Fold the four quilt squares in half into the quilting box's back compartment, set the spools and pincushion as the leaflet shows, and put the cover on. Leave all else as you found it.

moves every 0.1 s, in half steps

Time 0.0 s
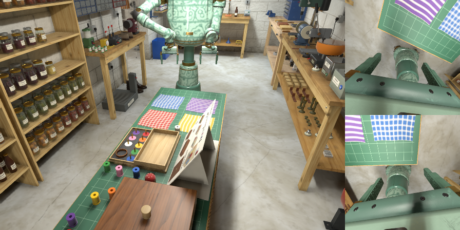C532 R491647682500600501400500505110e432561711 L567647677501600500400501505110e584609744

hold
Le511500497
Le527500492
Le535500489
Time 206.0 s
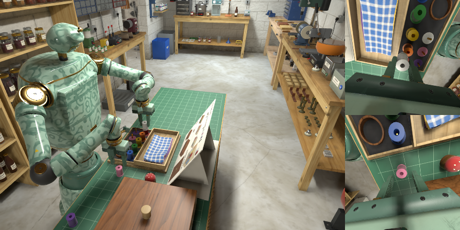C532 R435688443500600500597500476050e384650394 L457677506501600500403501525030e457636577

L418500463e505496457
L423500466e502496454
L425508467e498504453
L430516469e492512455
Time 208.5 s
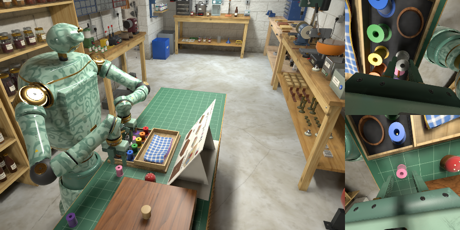C532 R435688443500600500597500476050e384650394 L436693496500600500403500525030e452648566

L500508500
L499508502
hold
hold
R500500500 L500502500500500500509
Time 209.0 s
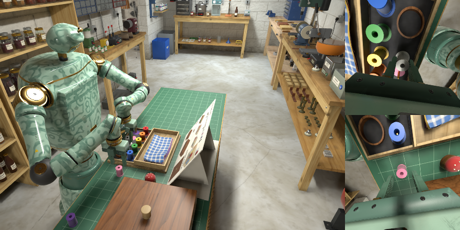C532 R435688443500600500597500476050e384650394 L436694496500600500403500525030e451650566

L499498502
L499484502
L499464502
L501448503
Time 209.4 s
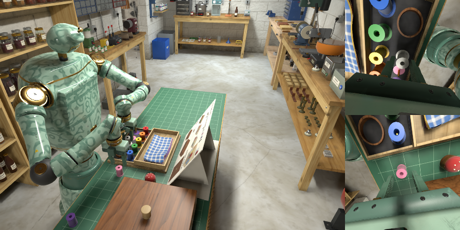C532 R435688443500600500597500476050e384650394 L436691497500600500403500525039e452647566

L505442512
L518444535499500502500e521458534
L531450557496500503500e512470566
L537462567491500504500e499490590
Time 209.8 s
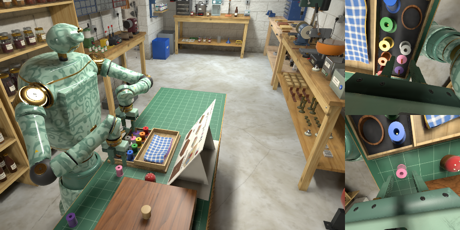C532 R435688443500600500597500476050e384650394 L439679503500600499403500525039e456638573

L538474568484500505500e485508601
L541484567481500506500e473518606
L546486570482500504500e464518605
L547488573482500504500
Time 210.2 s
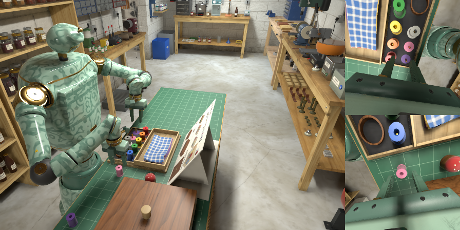C532 R435688443500600500597500476050e384650394 L448675518496599486403500525039e451641594

L545488572481500506500
L546490575481500506500
L546490575481500506500
L545490572481500506500
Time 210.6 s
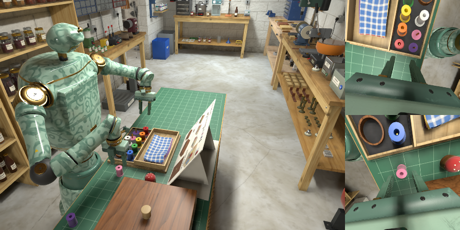C532 R435688443500600500597500476050e384650394 L458673533493596472403500525039e440641614

L544490571481500506500e448494563
L544490574479500505500e449492557
L543490573479500505500
L541490572479500505500
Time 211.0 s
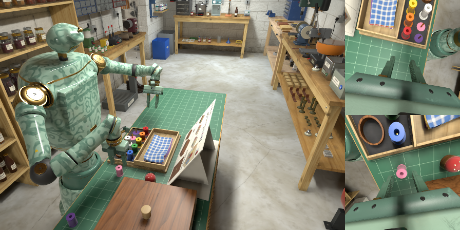C532 R435688443500600500597500476050e384650394 L467671549489590458403500525039e430639626

L543488573479500505500
L543488573479500505500
L541490572479500505500
L541490572479500505500
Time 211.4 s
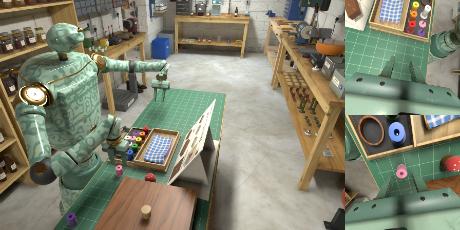C532 R435688443500600500597500476050e384650394 L476668564486582445403500525039e423635632

L541490572481500506500
L535492566484500505500
L529494556485500503500
L523496542487500502500
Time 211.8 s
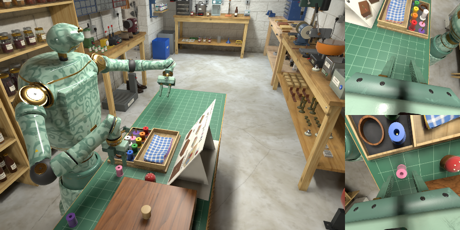C532 R435688443500600500597500476050e384650394 L483666578483573434403500525039e423634633

L516498529492500502500
hold
L502500505
L500498500
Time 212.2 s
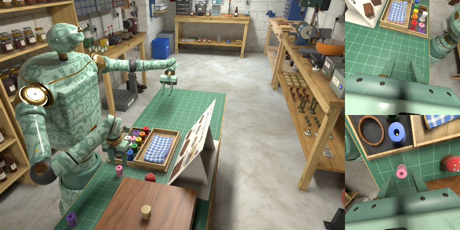C532 R435688443500600500597500476050e384650394 L485666582482571432403500525039e424634632

hold
R498500499
R496506498
R494514499
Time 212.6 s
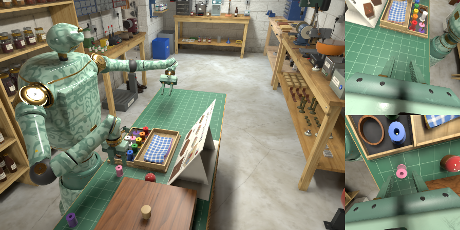C532 R435688443500600500597500476050e384650394 L486666582482571432403500525039e424634632

R494524499
R496528498
R498530499
R500528500
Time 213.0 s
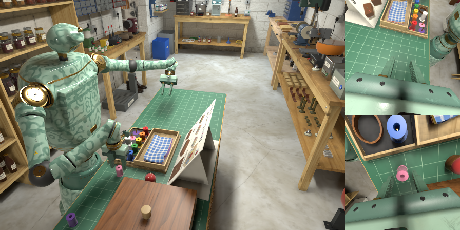C532 R434694443500600500597500476050e381654396 L485666582482571432403500525039e424634632

R500522500
R500518500
R500510500
hold
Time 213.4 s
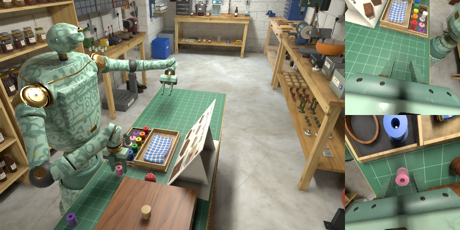C532 R434698443500600500597500476050e380656397 L485666582482571432403500525039e424634632

hold
R498498499500500500497
hold
R500498500500500500497
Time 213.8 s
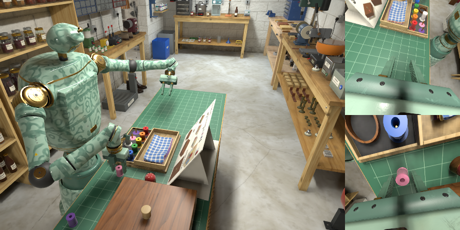C532 R434698443500600500597500476045e380656397 L485666582482571432403500525039e424634632

hold
R499500502500500500497
hold
R498500499500500500497
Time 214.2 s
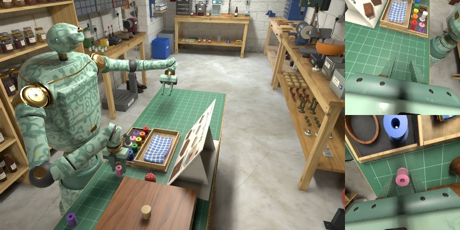C532 R434698443500600500597500476039e380656397 L485666582482571432403500525039e424634632

hold
R500498500500500500497
hold
R499500502500500500497
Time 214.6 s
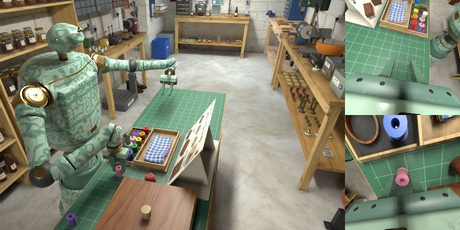C532 R434698443500600500597500476033e380656397 L485666582482571432403500525039e424634632

hold
R498500499500500500497
hold
R500498500500500500497
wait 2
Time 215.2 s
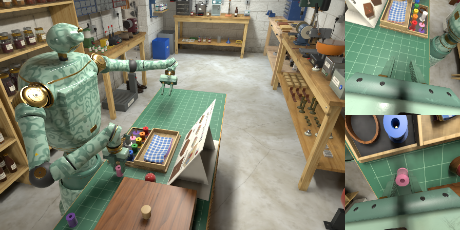C532 R434698443500600500597500476031e380656397 L485666582482571432403500525039e424634632

hold
R498482499
R498462499e514482491
R500446500
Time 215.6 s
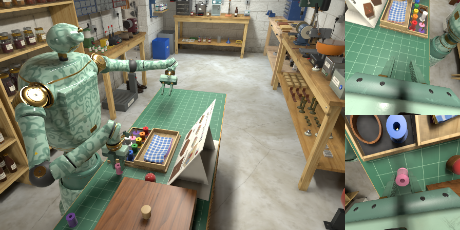C532 R434693443500600500597500476031e381654396 L485666582482571432403500525039e424634632

R500438504
R501432519
R502434539
R503450558
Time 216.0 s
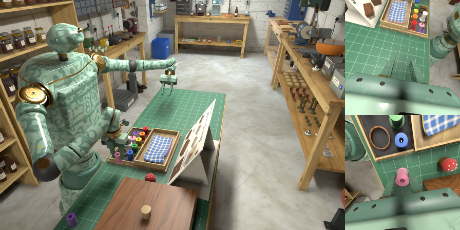C532 R435680448500600500597500476031e389645394 L485666582482571432403500525039e424634632

R505472571e562480533
R508486579e562494545
R507494581e559496550
R507496585e559496554
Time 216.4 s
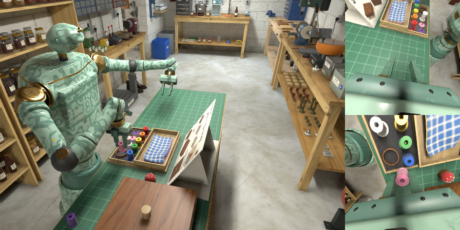C532 R436677464500600500597500475031e402642402 L486666582482571432403500525039e424634632

R506496587e558496561
R506496590e555496566
R506496590e551496570
R506498590e546498575
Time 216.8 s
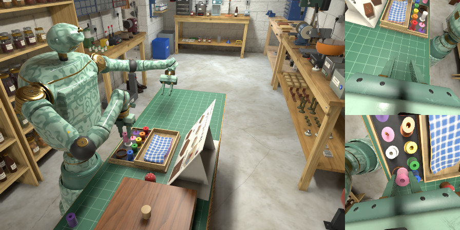C532 R437676483500600500597500476031e413640415 L486666582482571432403500525039e424634632

R506500590e543498577
R507498588e536498576
R507500585e530498580
R506508582e520508577
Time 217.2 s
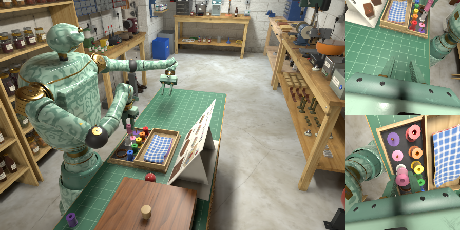C532 R439677502500600500597500476031e421640432 L486666582482571432403500525039e424634632

R505518575e511516572
R502524547e499524545
R502524517e492524519
R500522500e489522503
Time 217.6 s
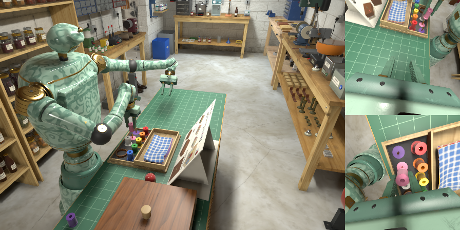C532 R439682510500600500597500476031e422643442 L485666582482571432403500525039e424634632

R499518497e490518502
R498514499e493514501
R500510500e495510502
Re497506501
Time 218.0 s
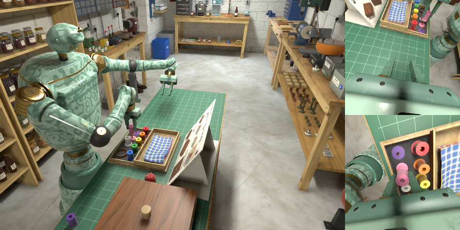C532 R439684510500600500597500476031e420646442 L486666582482571432403500525039e424634632

L498498499
hold
hold
R496500498
R495502497
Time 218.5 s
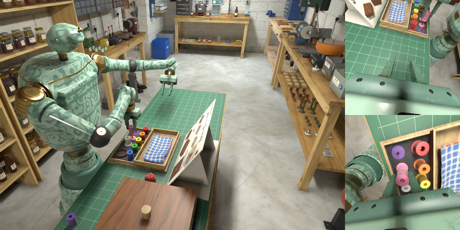C532 R439685510500600500597500476031e420647442 L485666582482571432403500525039e424634632

R495506497
R498510499
R500514500
R500516500
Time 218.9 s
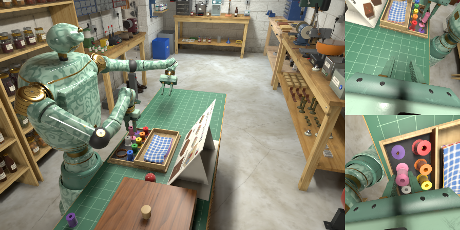C532 R439687510500600500597500476031e419648442 L485666582482571432403500525039e424634632

R498518499
R498518499
R498518499
R500518500
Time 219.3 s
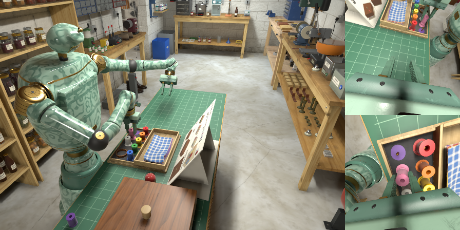C532 R439691509500600500597500476031e418651442 L485666582482571432403500525039e424634632

R500514500e490516506
R500510500e491514504
R498508499e494510503
R500506500
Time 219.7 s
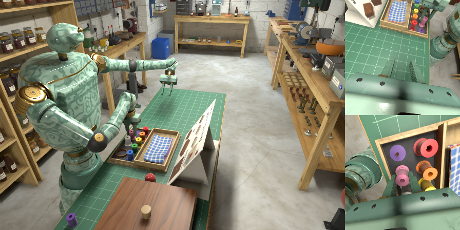C532 R439693509500600500597500476031e416654443 L485666582482571432403500525039e424634632

R500504500
hold
hold
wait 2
R498500499500500500508
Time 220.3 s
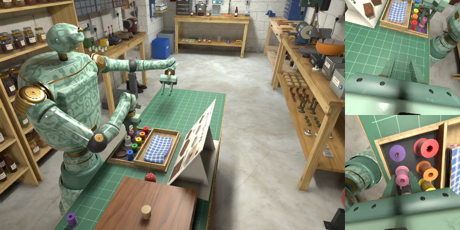C532 R439694509500600500597500476031e415655443 L485666582482571432403500525039e424634632

hold
hold
R500498500
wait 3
R498482499
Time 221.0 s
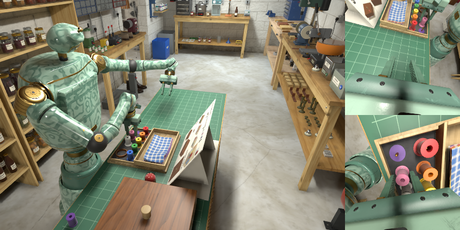C532 R439694509500600500597500476039e415655443 L485666582482571432403500525039e424634632

R498462499
R497450494
R493448483
R487458457e509466457
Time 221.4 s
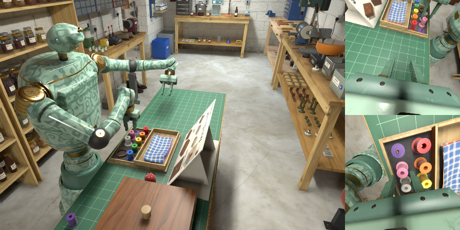C532 R438685508500600500597500476039e420647440 L485666582482571432403500525039e424634632

R481470433e494480435
R477484420e482490424
R477494420e472496426
R477500420e464500427
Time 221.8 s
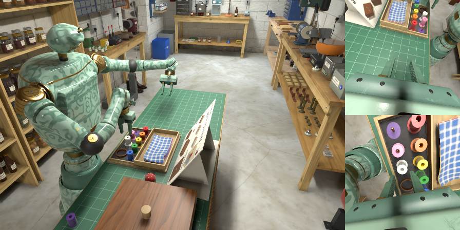C532 R434681493500600501597500476039e417644425 L485666582482571432403500525039e424634632

R474502421e459500428
R475502416e453500427
R476500414e447500429
R476500414e443498433
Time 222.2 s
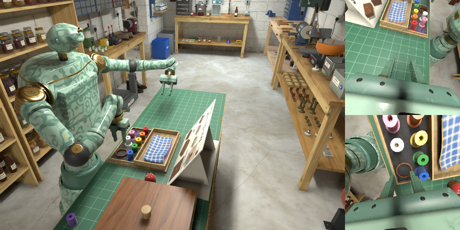C532 R430681476500600501597500476039e407645409 L485666582482571432403500525039e424634632

R476500414e437498435
R476500414e431498438
R476500414e426496442
R475500412e421492444
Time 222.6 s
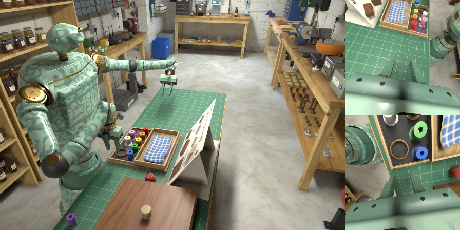C532 R425681458500600501597500476039e392644396 L485666582482571432403500525039e424634632

R475500412497500501511e417490447
R474500413
R474500413
R474500413
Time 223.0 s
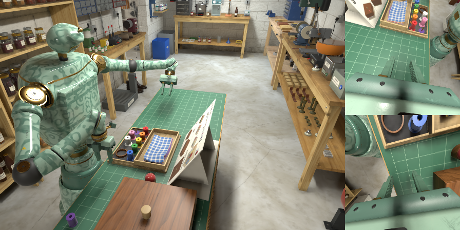C532 R420681440500600500597500476050e375641385 L485666582482571432403500525039e424634632

R477500413
R477500413e415468473
R476500414e417464478
R474500413e422452481
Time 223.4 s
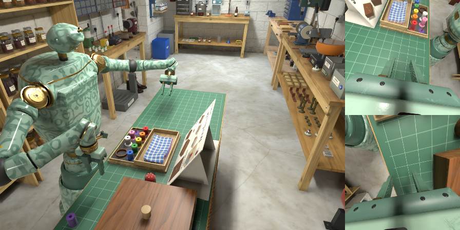C532 R415681421500600500597500476050e357634379 L485666582482571432403500525039e424634632

R476500414e430440483
R476500414e437430487
R476498414e444422490
R476498417
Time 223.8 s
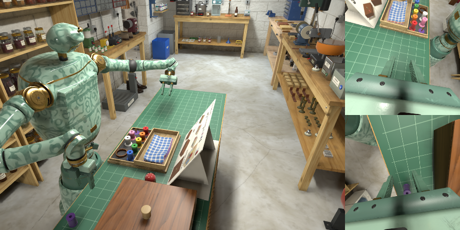C532 R410681403500600500597500476050e343620376 L485666582482571432403500525039e424634632

R475498419
R476498417
R476502421
R481514433
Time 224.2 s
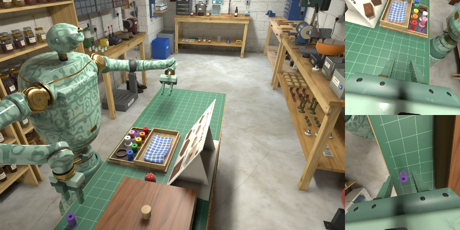C532 R406681386500600500597500476050e337605377 L485666582482571432403500525039e424634632

R485526451
R492532473
R496530491
R499518502
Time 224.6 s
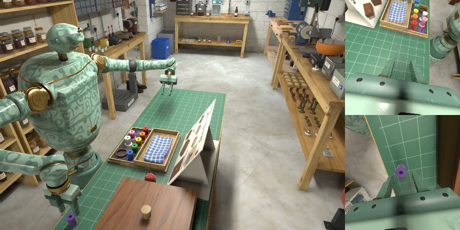C532 R404687379500600500597500476050e337605377 L485666582482571432403500525039e424634632

hold
hold
hold
R496508500
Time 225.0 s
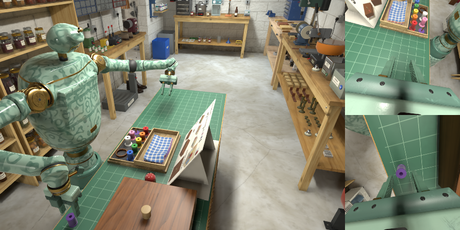C532 R404688380500600500597500476050e337605377 L485666582482571432403500525039e424634632

R491516500
R493524501
R497528501
R500530500
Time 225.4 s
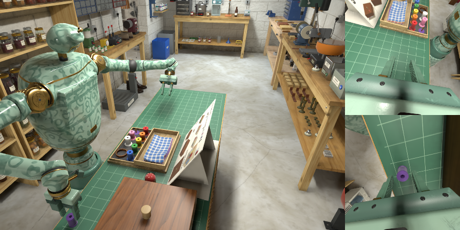C532 R403693380500600500597500476050e337607376 L485666582482571432403500525039e424634632

R499528497
R498524499
R499518502
hold
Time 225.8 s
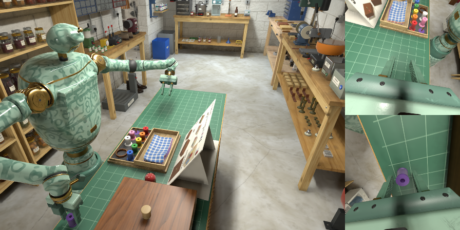C532 R403698380500600500597500476050e338610376 L485666582482571432403500525039e424634632

R500502500
hold
R500500500501500498497
hold
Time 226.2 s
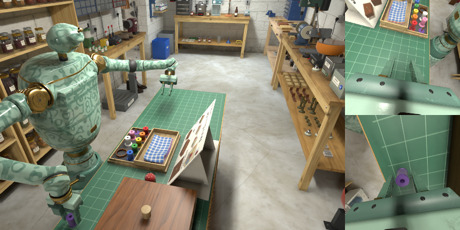C532 R403698380500600500597500476047e338610376 L485666582482571432403500525039e424634632

R498500499500500500497
R498498499
R500498500500500500497
hold
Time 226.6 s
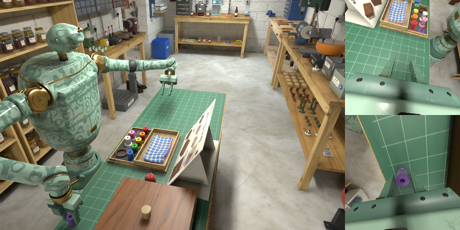C532 R403698380500600500597500476041e338610376 L485666582482571432403500525039e424634632

R500500500500500500497
hold
R500500500500500500497
hold
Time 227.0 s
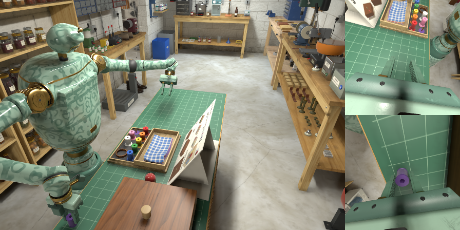C532 R403698379500600500597500476035e338610376 L485666582482571432403500525039e424634632

R499498502500500500497
hold
R498500499500500500497
R498500499
